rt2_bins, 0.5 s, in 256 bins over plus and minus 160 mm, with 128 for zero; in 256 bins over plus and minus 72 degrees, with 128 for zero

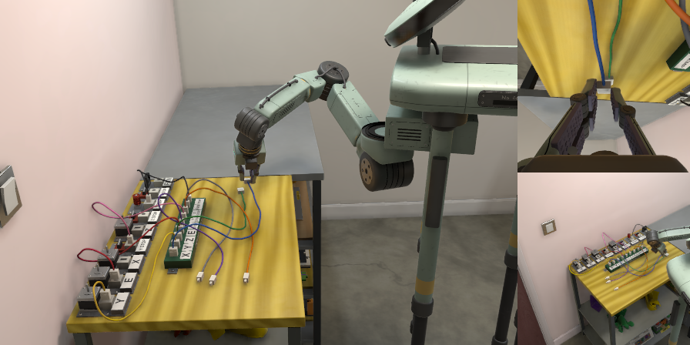R 628 -42 98, 27 -48 -84, 89 45 3, 19. Base. Camera 126 1280 754, 30 -86 -42, -95 -31 -5

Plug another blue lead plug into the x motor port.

0 156 212 184 165 138 132 255 128 128 128
